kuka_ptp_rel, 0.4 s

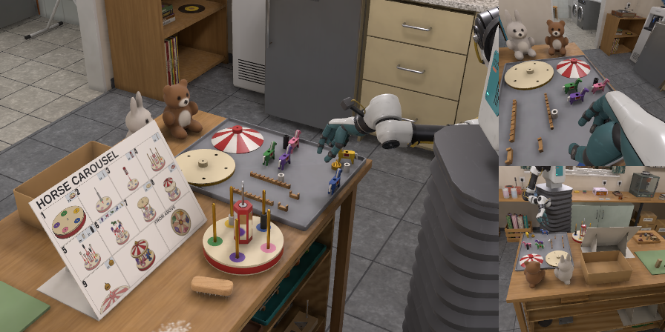R joints -23 17 122 -18 -66 95, 356 -351 927, 47 18 -86, 34 -94 -1, 17, tips 15 24 124, 15 70 126, 6 43 74, -10 40 66, -21 39 60. Torso joints 455. Base. Camera 542 1182 1860, 1 -84 -54, -100 -1 0

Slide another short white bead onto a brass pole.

PTP_REL {A1 -0.98, A2 -1.26, A3 -2.55, A4 -8.17, A5 -7.04, A6 15.17}
